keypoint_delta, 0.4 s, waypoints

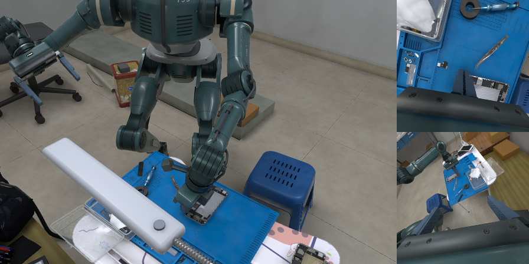R -378 441 753, 67 60 -43, -67 24 -70, 110. L -23 679 542, -25 96 16, 54 0 84, 2. Camera 1196, 1 61 79, 100 -2 0

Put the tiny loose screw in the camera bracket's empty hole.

L500506500502500504497500497
